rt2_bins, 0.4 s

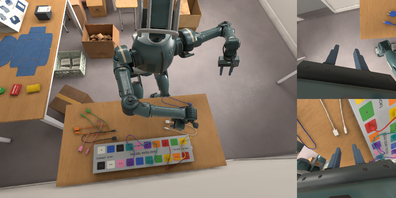R 477 -52 167, -13 -20 -97, 83 -56 1, 32. L 315 398 256, 35 13 -93, -52 -79 -30, 42. Base. Camera 621 -312 1045, -36 19 -91, 37 93 4

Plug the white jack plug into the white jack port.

0 127 127 102 128 128 128 180 128 128 128 128 128 128 157 128 128 128
